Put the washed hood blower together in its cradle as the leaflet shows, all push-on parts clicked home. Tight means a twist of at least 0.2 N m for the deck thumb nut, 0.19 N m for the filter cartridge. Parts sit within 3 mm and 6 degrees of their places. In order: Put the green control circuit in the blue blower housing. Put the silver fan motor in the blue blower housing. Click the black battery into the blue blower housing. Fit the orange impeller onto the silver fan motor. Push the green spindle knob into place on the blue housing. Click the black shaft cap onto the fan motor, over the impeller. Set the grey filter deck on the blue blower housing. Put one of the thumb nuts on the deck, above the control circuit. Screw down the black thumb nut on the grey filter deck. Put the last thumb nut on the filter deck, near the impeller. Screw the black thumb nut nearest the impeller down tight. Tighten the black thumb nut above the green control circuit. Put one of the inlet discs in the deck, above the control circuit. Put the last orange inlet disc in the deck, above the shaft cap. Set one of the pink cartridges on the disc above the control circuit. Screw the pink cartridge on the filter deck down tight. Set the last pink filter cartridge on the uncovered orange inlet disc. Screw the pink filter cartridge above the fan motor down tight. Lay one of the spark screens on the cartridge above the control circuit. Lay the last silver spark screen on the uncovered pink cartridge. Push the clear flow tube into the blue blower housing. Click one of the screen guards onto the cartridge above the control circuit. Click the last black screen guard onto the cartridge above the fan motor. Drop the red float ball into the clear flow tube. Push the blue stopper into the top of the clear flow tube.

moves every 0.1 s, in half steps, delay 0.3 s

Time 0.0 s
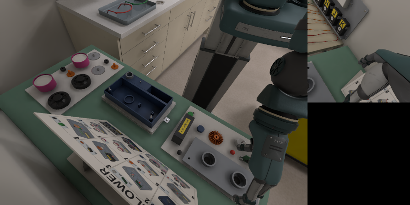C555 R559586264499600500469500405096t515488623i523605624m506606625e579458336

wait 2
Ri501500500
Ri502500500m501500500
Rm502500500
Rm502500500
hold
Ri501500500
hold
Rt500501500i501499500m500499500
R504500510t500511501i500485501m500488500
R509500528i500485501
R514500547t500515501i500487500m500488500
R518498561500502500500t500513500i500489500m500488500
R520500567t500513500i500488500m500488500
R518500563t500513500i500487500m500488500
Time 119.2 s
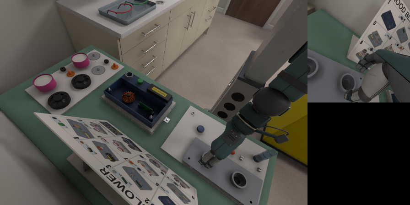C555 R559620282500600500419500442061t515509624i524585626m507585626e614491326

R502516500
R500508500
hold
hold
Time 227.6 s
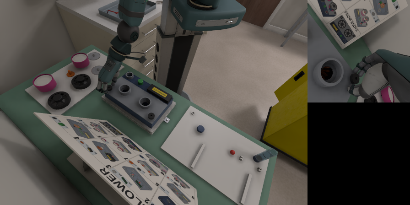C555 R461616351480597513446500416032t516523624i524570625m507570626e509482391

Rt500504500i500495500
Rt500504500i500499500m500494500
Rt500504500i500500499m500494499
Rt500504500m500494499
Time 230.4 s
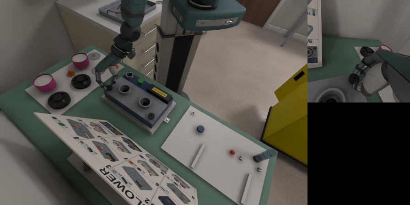C555 R461616352507593465402500482010t508535622i524563625m504557623e505484393

Rt517527487i497479492m501498499
hold
Rt514524489i497481493
Rt507511496i498491497m500499499
R498498490t500499500i499500500m499500500
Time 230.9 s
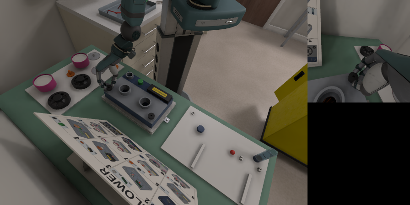C555 R461617353507594465402501482006t511537622i525564625m505551621e505484394

Rt500497500i499503500m500502500
R498498490t500496500i500504500m500505501
Rt503491501i500508500m501515503
Rt505489502m501520504
Rt506490502i500501500m502524505
Rt503496502m502525506
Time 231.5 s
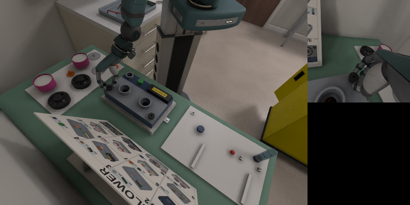C555 R461617352507594465402501482012t510533622i524568625m505552620e505484393

Rt501499501i500497500m502509503
R500500500t500501500m500497500
R500500502i500499500m500492500
R498500502m499494499
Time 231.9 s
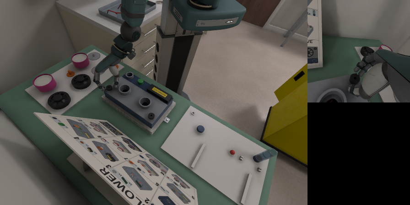C555 R461616351507593465402500482036t515523624i524571626m507577626e506484393

hold
hold
hold
R502482500t500498500i500501500m500501500
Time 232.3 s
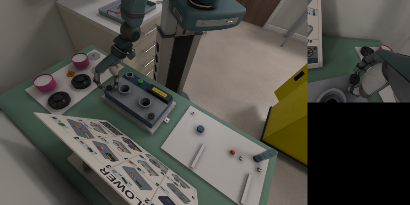C555 R461616352507594465402500482031t515524624i524570626m506570625e505484393

R504466498500498500500
R514460491504490504500
R525464481508482506500i500501500
R533476471512476506500
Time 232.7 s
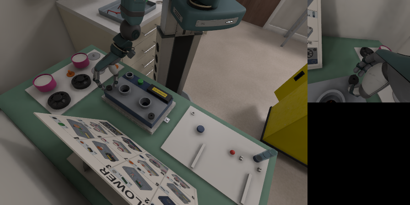C555 R461614352507593465402500481032t515523624i524570626m506570625e506483394

R539490467514472509500
R543498466514468509500
R543500466512470508500
R543500468512470510500
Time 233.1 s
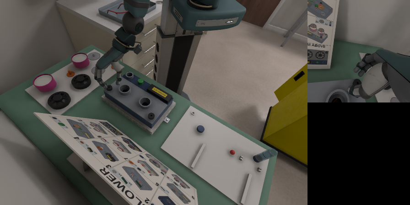C555 R468608347507596474407497465034t515522624i524571626m506571625e513476394

R543500468512468510500
R543500466512468510500
R543498466512470510500
R543498466512470510500
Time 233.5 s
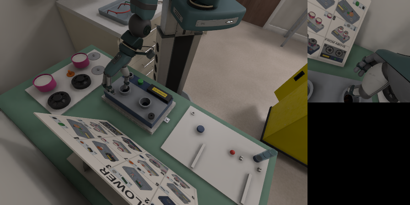C555 R476608341504599484418495443034t515522624i524571626m506571625e518476390

R543500468512470510500
R543500468510470510500
R545500466510468510500
R545500468510468510500
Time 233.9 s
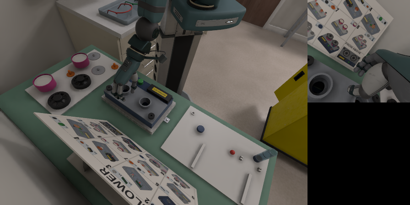C555 R484608335500600492432494427034t515522624i524571626m506571625e521475388

R545500468510468512500
R545498468510468512500
R545500468510470512500
R543500470508470510500
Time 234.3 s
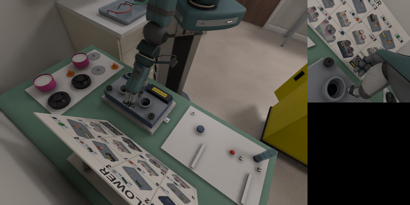C555 R494608328491600500454496411034t515522624i524571626m506571625e527475383

R541500472508472510500
R535502475506476510500
R531506479504480508500
R521512487504486504500
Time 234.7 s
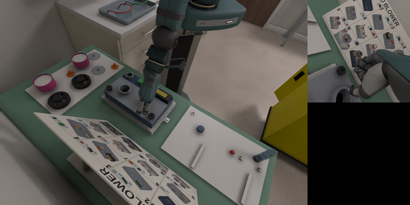C555 R501608322483598503473498404034t515522624i524571626m506571625e531475381

R512518492502492502500
R506514496
R504504498
hold
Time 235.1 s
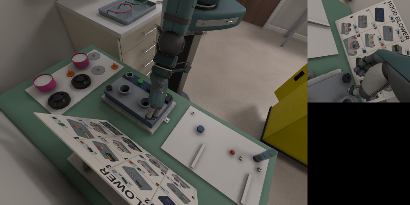C555 R506610319477597504486501401034t515522624i524571626m506571625e534477377

hold
hold
hold
R500500500
R500500498
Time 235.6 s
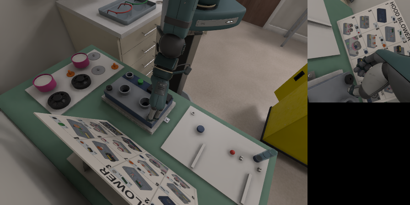C555 R507611318477597503487500401034t515522624i524571626m506571625e534478377

hold
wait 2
R500508500
R502518498
R502520498
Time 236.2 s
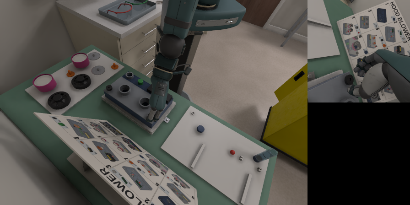C555 R507611318477597503487500401034t515522624i524571626m506571625e534478377

R500518498
R500514500
R500512500
hold
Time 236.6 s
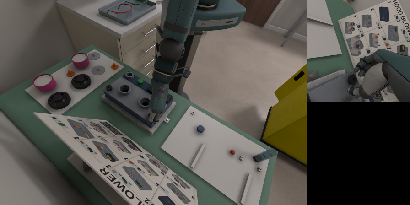C555 R507614318477597503487500401034t515522624i524571626m506571625e533480375

hold
hold
Rt500505500i500494500m500495500
hold
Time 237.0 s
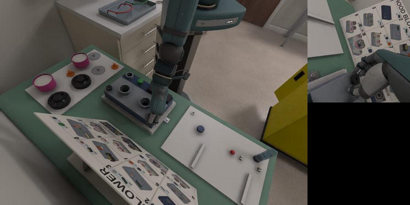C555 R507616318477597503487500401034t515522624i524571626m506571625e532482373

Ri500494500m500495500
Rt500504500i500494500m500495500
Rt500503500i500494500m500495500
Rt500504500i500493499m500495500
R500502502500498502500t499500500i500498499m500499500
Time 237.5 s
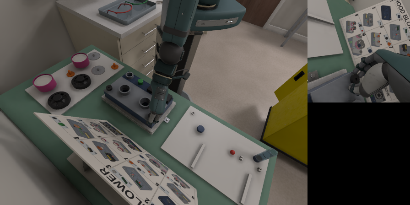C555 R507616318477597503487500401023t515527624i524565626m506565625e532482373

Rt501513496i498493497m500495497
R500502502500500500500t502525491i497487495m500489494
Rt504533486i497482493m499484492
hold
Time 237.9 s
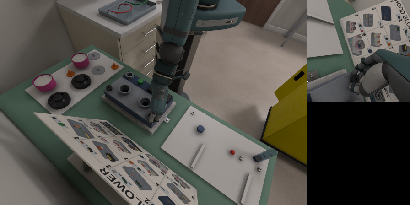C555 R507616318476597503487500401020t515528625i525563626m506563626e533482373

Ri497481494m499484493
hold
hold
hold
hold
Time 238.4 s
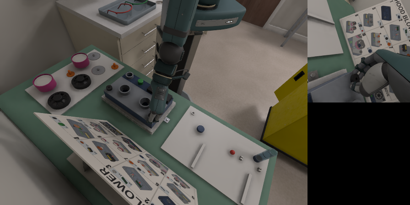C555 R507616318477597503487500401016t514530624i524561625m506562625e532482373

R498502502500502498500
R498500502498510492500t506532486i497483493
R496500502497520486500
R496500502497526482500
R496500502497528480500
R494500502495528482500
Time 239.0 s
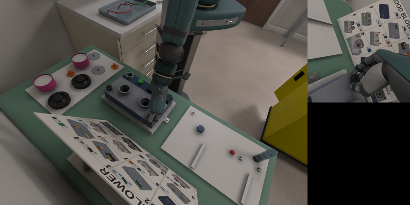C555 R507616318482598503479499402016t513530624i525561626m506562625e532482374

R494500504493526484500
R494500504493526484500
R494500504493528482500
R496500504491528484500t507531487m499483492
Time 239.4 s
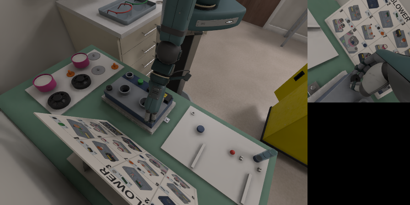C555 R507616318496600501460499408015t514531624i525559625m507563625e531482374

R496500504489528484500
R496500504489528484500
R496500506489528484500t510531486i496487494m498481491
R494502506487528483500
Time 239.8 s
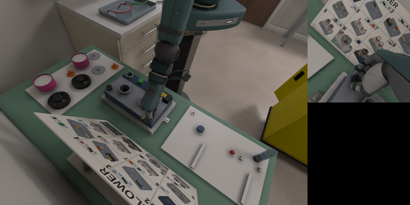C555 R507616318508599493443499418015t512531623i525558625m508564625e530482374

R494502506485528485500
R496502508483528485500t513531486m497480491
R496502508483528485500
R496502508488518490500
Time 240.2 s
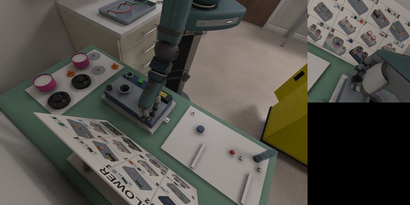C555 R507616318516597483429499429015t511531623i524558625m508564625e529482374

R496502506
Rt515531486m497479490
hold
hold
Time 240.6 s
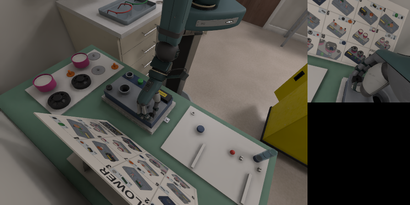C555 R507616318520593470420498440015t510532623i524558625m508565625e528484374

R500498500500500500500t515531486i497485494m501481492
hold
hold
hold
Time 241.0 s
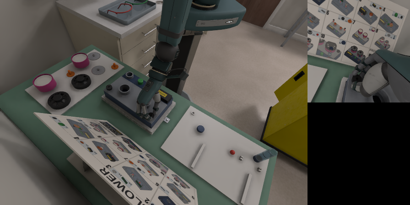C555 R507616318520593471420498440014t512532623i524559625m504564624e528484374

R498498498
R500500500500500500500
hold
Ri495484493m498480491
hold
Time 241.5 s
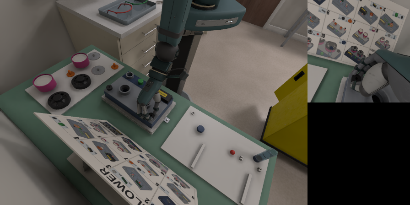C555 R507616318520594471420498440015t514532623i526559625m507564625e528484374

Rt511525490i496487495m498483493
R498500502500502498500t505510497i499495498m500493498
R496502502500504498500t500499500i501501500m501501500
R494502502500504498500t500497500i501503500m502503500
Rt501496500i500505500m501505500
Rt501494500i499510499m501508500
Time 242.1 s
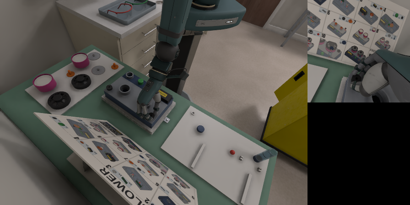C555 R507616318520594471420498440016t514531623i526560625m506565625e528484374

Rt502493501i498510500m500509501
Rt501496501i498506500m500508501
Ri498501500
Rt500501500i499498500m499504501
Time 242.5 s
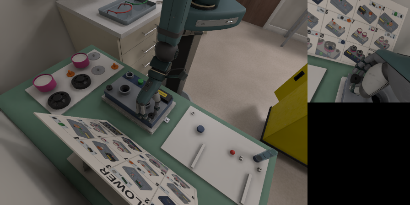C555 R506616318520593471420499441027t514526623i526567625m507570624e528484374

R500500500m499496500
Rm500494500
hold
Rm500496500
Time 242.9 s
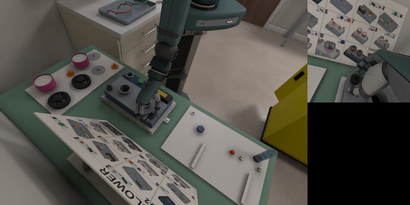C555 R506616318520593471419499441035t515523624i524570625m507576625e528484374

R502500500
R502500500502498500500m500496499
R502500498514480511500
R504498496525460523500m500495498
R506496494529448529500
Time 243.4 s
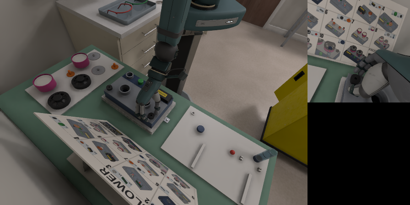C555 R506616318520593471420499441032t515524624i524570625m507573626e528484374

R506496494525446531500m499495498
R506498496521446533500m499498500
R506500496517446535500m500501501
R506500496513446536500m500502501
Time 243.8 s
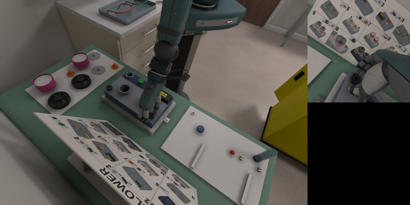C555 R507616318509599492441499419030t515524624i524570625m507569624e529482374

R508500498511450534500
R506502500507468522500
Rm500501500
hold
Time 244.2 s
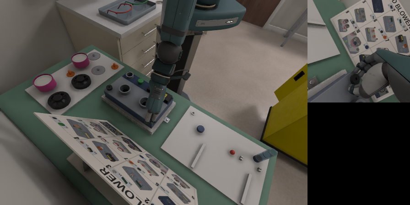C555 R507616318480598503482499402030t515524624i524570625m506569625e532482374

hold
Rt500504500i500496500m500495500
Rm500495500
Rt500504500i500496500
Rt500504500i500495500m500495500
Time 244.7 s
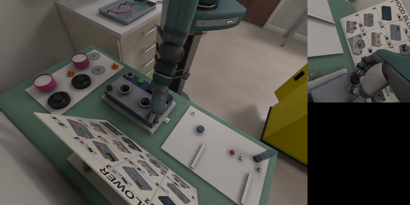C555 R507616318476597503487500401031t515524624i524569625m506570625e532482373

R500500500m500495500
Rt500499500i500495500m500495500
Ri500495500m500501500
Rt501511497i499495498m500495497
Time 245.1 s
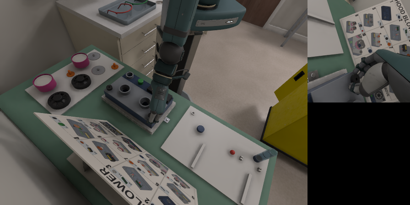C555 R507616318477597503487500401021t515528624i524564626m506563626e532482373

Rt502525492i498490496m500489495
Rt504535485i497485493m499483492
Rt503528489i498487495m499486494
Rt504528489i498486495m499486494
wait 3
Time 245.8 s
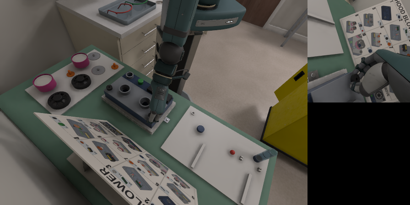C555 R507616318477597503487500401016t514531624i524562625m506562625e532482373

hold
R498500500498504498500
R496498500496516490500
R496498500497524482500t505530488i497486495m500485493
R496498500497526480500t506532486i497485494m499484492
R494498502495526482500
R494500502493528482500
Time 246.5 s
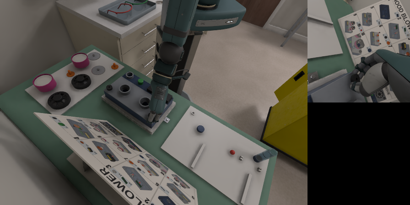C555 R507616318480598503482499402016t514531624i525562625m506562625e532482374

R496498502493528482500t509532486
R494498502493526484500
R494500504491528484500
R494500504489528484500t512532486
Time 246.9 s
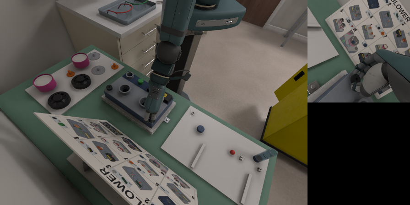C555 R507616318494600501463499407015t511531623i525561624m505562625e531482374

R494500504489528484500
R494500506489528484500
R494500508489528484500
R494502508487528483500t506531486i497489496m500481492
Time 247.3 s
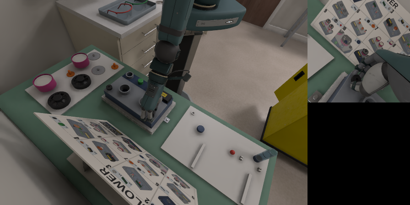C555 R507616318508599493443499418015t515531624i524559624m505563625e530482374

R494502508485528485500
R496502506483528485500
R496502506484524487500t508530487i496486495
hold
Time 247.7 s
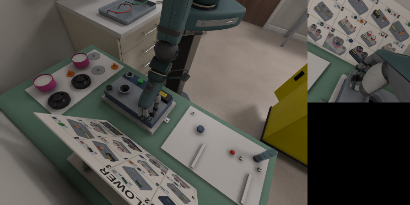C555 R507616318517597481428499431014t514532623i525560624m504563625e529483374

hold
hold
R500500500500500500500
hold
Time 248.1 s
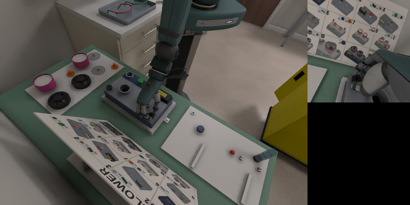C555 R507616318520593470420498440015t512532623i524560625m504563625e528484374

hold
R498500502t511531487i497486494
Rt508521493i498490496m502487495
R496502504500502498500t502505499i500498499m501497499
R494502506500504498500t500499500i500502500m500501500
Rt500497500i500504500m499504500
Rt500494500i500507500m499507500
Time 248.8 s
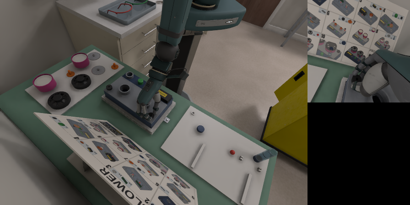C555 R507616318520593470420498440015t512531623i524560625m504563625e528484374

R498502502t502493500i499507500m501509500
R500502500t503495501i499507500m501509501
Ri499503500m502508501
Rm502506501
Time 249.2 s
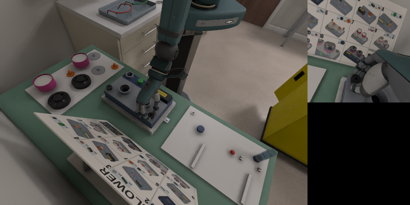C555 R506616318520593470419498441022t512528624i524565625m504566624e528484374

R500496500t501505500i500495500m502499501
R500480500m501497501
R496462508502500500500m500495500
R485452529504502502500m500495500
